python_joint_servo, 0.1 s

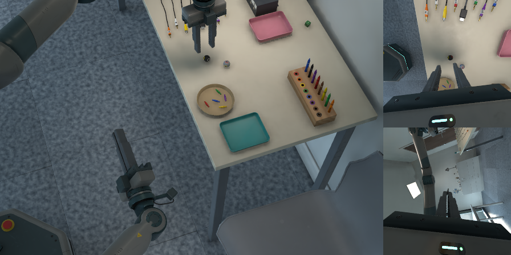R joints 65 -13 -95 62 -8 60 9, 356 387 205, -71 69 12, -37 -23 -90, 5. L joints 72 89 -85 58 105 -77 110, 401 848 91, 9 -10 -99, 60 80 -2, 40. Torso joints 668. Camera 842 -243 1540, -21 47 -86, 91 42 1
right.servo_j([1.138, -0.227, -1.655, 1.091, -0.145, 1.042, 0.158])
right.gripper.move(0.005)
left.servo_j([1.258, 1.552, -1.485, 1.007, 1.825, -1.347, 1.913])
left.gripper.move(0.040)
torso.move(0.668)

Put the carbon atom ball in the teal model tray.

right.servo_j([1.138, -0.226, -1.655, 1.093, -0.145, 1.041, 0.158])
right.gripper.move(0.000)
left.servo_j([1.213, 1.487, -1.511, 0.952, 1.733, -1.307, 2.046])
